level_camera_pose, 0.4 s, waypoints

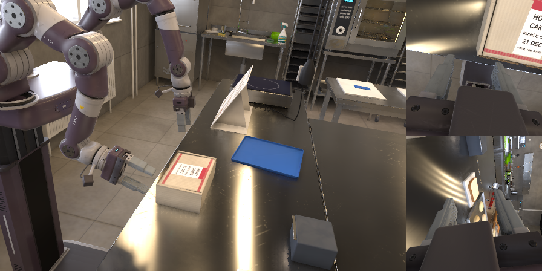R -113 518 707, 93 32 -19, 31 -95 -7, 60. L -26 504 1058, 13 99 -4, -20 -1 -98, 60. Base. Camera 691, 4 46 89, 100 -9 0
R472629427593532481531405493060 L494626515513599496480499402060 B500500500

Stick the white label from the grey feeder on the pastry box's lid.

L494625518513599497479500402060
